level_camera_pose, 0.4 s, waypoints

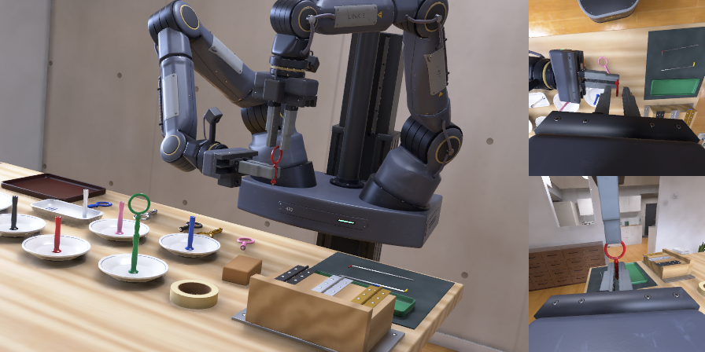R 45 272 1314, 80 -3 -60, -60 -1 -80, 6. L 51 213 1310, -1 100 0, 80 1 -60, 20. Camera 1223, 3 21 98, 99 -12 0
R511568578580497440440499420006 L513553577499600500580501440020

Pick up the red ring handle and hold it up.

R511568578580497440440499420000 L513560577499600500580501440020
